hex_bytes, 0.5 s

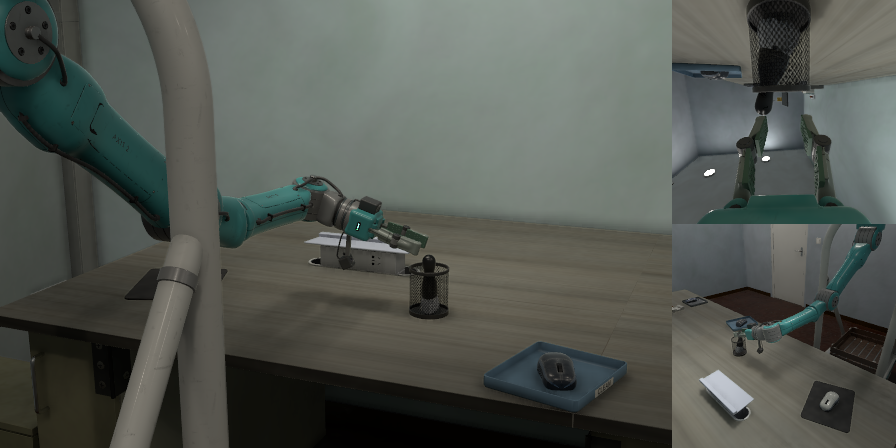R 146 451 1685, 89 31 -33, 34 1 94, 43. Camera 588, 0 24 97, 100 2 0

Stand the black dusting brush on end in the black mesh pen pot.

6288025677F57F080C01D
